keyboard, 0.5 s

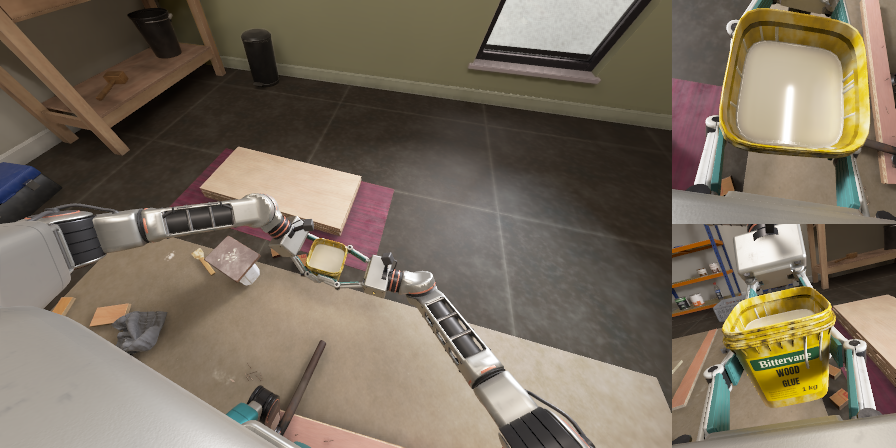R -21 623 279, -94 11 33, 33 0 94, 93. L -44 655 287, 57 79 -22, -36 0 -93, 88. Head 23 56. Camera 1036, 0 83 56, 100 0 0

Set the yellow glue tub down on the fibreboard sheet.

R> z35 L> x12
